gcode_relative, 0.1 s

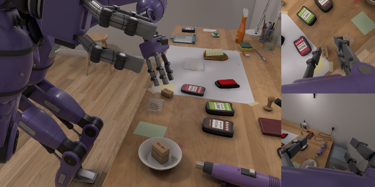R 558 -422 415, 92 21 -32, 22 -98 -1, 128. L 532 34 101, 41 -25 -88, -53 -85 -1, 50. Camera 640 -799 533, -21 83 -52, 97 25 0

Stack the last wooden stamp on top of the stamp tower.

T2 G91 G1 X-0.6 Y9.0 Z-4.9 A0.4 B0.4 C0.1 S49.8
